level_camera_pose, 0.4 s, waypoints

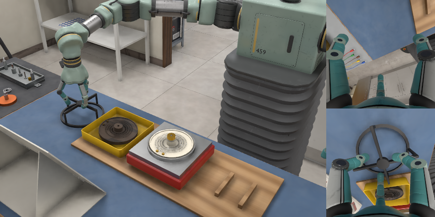R -313 713 1109, 0 100 0, 99 0 16, 58, tips 0 -37 147, 32 18 147, -32 18 147. L 435 540 569, 0 100 0, -82 0 57, 142, tips 0 82 147, 71 -41 147, -71 -41 147. Base. Camera 779, 0 56 83, 100 0 0
R422678527500600500599500516058t500500500i500500500m500500500 L609635392500600500418500557142t500500500i500500500m500500500 B500500500

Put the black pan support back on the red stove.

R422680528500600500599500516027t500514500i487493500m513493500
